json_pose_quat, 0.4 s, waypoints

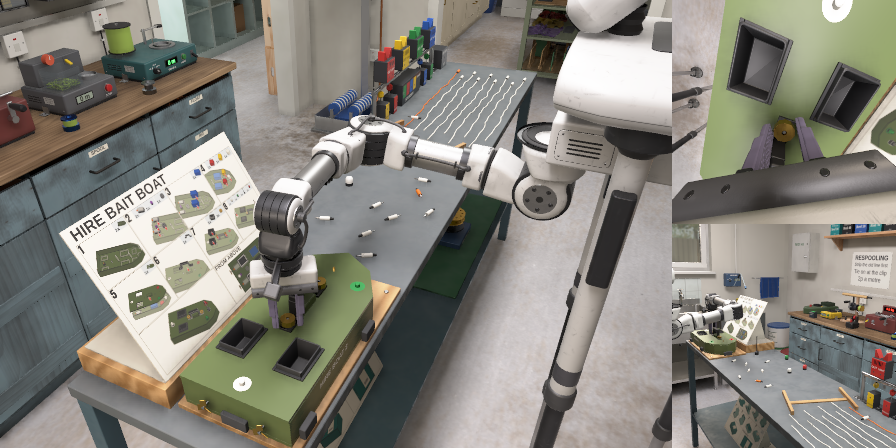R 589 404 101, 0 0 -100, 83 56 0, 32. Base. Camera 164 1028 790, 39 -74 -55, -89 -45 -2
{"arm": {"position": [0.589, 0.404, 0.101], "rotation": [0.000, 0.468, 0.884, 0.000], "gripper": 0.032}, "base": [0.000, 0.000, 0.000]}

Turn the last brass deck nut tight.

{"arm": {"position": [0.592, 0.404, 0.101], "rotation": [0.000, 0.809, 0.588, 0.000], "gripper": 0.024}}
